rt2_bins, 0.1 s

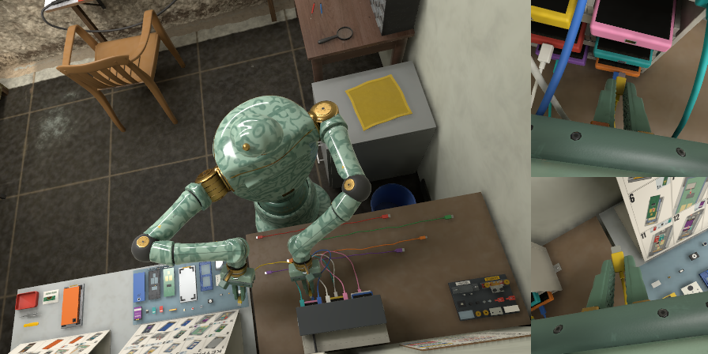R 457 -352 216, 50 -40 -77, -62 -79 1, 14. L 547 -131 94, 60 -23 -77, -37 -93 -1, 11. Base. Camera 727 -106 1577, -41 3 -91, 48 86 -18

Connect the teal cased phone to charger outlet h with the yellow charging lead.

0 128 128 128 128 128 128 255 131 127 128 128 128 128 255 128 128 128
